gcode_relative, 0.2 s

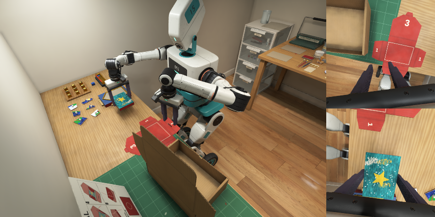R 518 -83 945, 0 0 -100, 100 8 0, 100. L 386 294 1006, 0 0 -100, 43 -90 0, 50. Base. Camera 718 877 1683, -34 -67 -66, -86 50 -7

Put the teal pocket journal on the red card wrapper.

T1 G91 G1 X2.4 Y11.9 Z-0.7 A-0.1 B0.0 C1.5 S89.8
T2 G91 G1 X-0.9 Y1.0 Z-0.1
M100 (base) -0.3 0.0 -1.2
